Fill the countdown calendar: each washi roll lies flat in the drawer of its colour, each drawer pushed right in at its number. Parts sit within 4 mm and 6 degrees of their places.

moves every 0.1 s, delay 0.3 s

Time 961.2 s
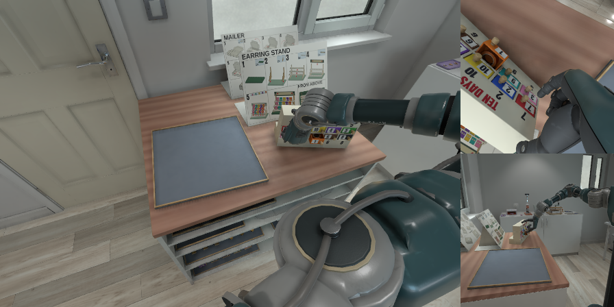C548 R556613384493540592511592461047t515504624i515590625m506543574r490540566l479539559e602539294 E450548

R503501495490487489500t500509500i500488500
R503501495491487489500t500508500i500495500e496500508
R503501495492487488500t500503500i500495500
R502502495493487488500t500502500i500497500
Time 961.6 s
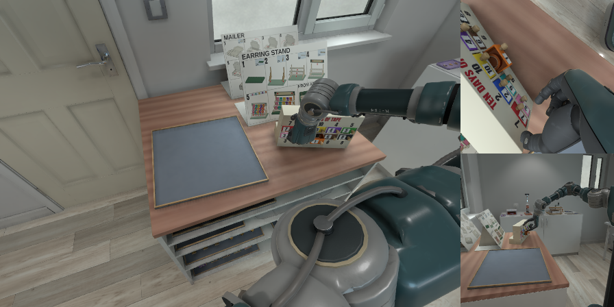C548 R557613381482555582531582452026t515518624i515575625m506543574r490540566l479539559e601535295 E450548

R502503495493488487500
R502503495494488486500t501512497i502488497m500500498r500500499l500501499
R502504496495488486500t500501500i500499500m500501500r500500501l500500501
R501505498496488486500t500507498i500493498m500500499r500500499l500500499
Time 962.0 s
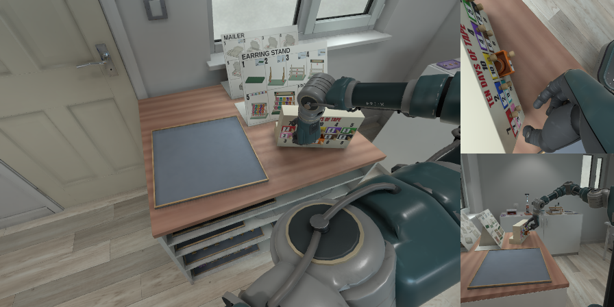C548 R558615379478568570553569451016t515525624i515568625m506543574r490540566l479539559e599534298 E450548

R501505500496488485500t499496501i499505501m500500501r500500501l500500501
R499506502497488484500
R498505505499489484500
R497505506500489485500
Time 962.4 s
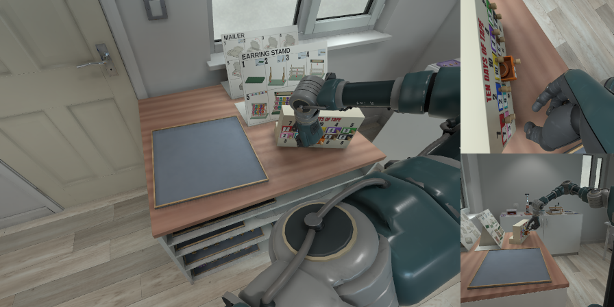C548 R560617377481577561573553457008t516530623i516562624m507544573r490540566l479539559e597533302 E450548

R498504506501489485500
R497503506503489484500
R496503506504489484500
R496504507505490485500
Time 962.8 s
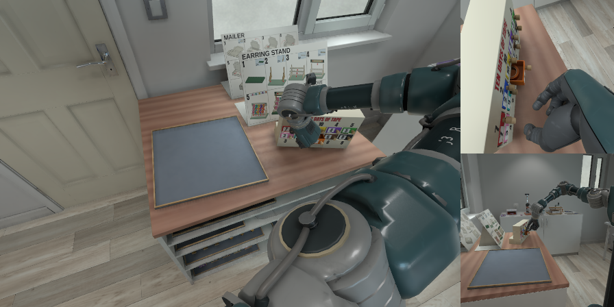C548 R560620379489582556590533470012t515527624i515566625m507543574r490540566l479539560e593535308 E450548

R497504507505490485500
R498503505505492488500
R498501503505494491500
R499500501
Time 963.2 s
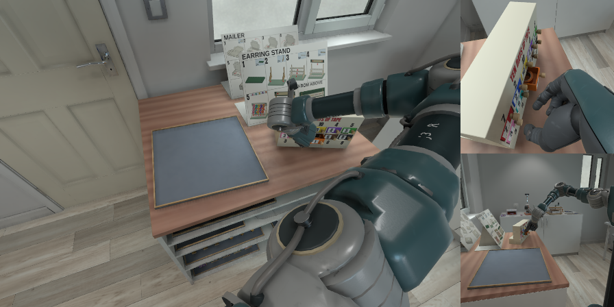C548 R559621382498581559598513486013t515527624i515566625m507543574r490540566l479539560e589538314 E450548

hold
hold
R499500499500500500500
hold
